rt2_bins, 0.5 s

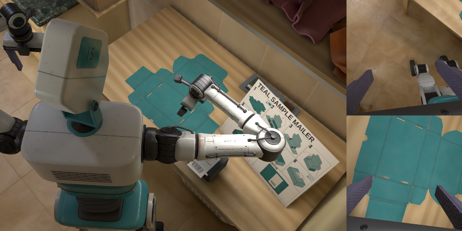R 378 -311 154, 34 12 -93, 82 -52 23, 128. L 363 251 344, 0 0 -100, 0 -100 0, 128. Base. Camera -417 -262 1430, 49 1 -87, 6 -100 2

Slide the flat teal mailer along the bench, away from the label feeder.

0 56 107 115 107 186 97 0 128 128 128 128 128 128 0 128 128 128
